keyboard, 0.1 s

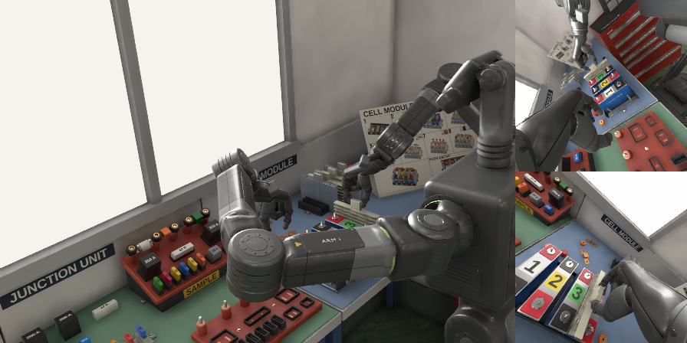R 214 715 1326, -1 100 -1, -71 0 71, 15, tips 15 26 124, 15 68 125, 7 45 63, -10 42 56, -22 42 51. L -5 673 1136, 0 100 0, -71 0 -70, 24, tips 15 -19 124, 15 -74 126, 6 -43 74, -10 -40 66, -22 -39 59. Base. Camera 1724, -3 41 91, 100 8 0

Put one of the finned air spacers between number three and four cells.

R> d1 f10 x15
